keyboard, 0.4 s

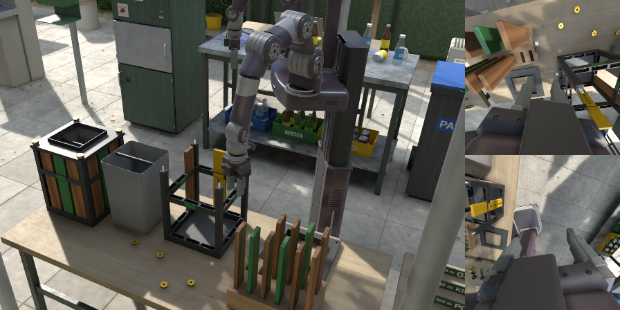R 22 705 2002, 0 100 0, -1 0 100, 94. L 30 903 1275, 0 100 1, -69 -1 73, 37. Base. Camera 1323, 1 51 86, 100 -2 0

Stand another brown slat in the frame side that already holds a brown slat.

L> d13 f3 s78 q15
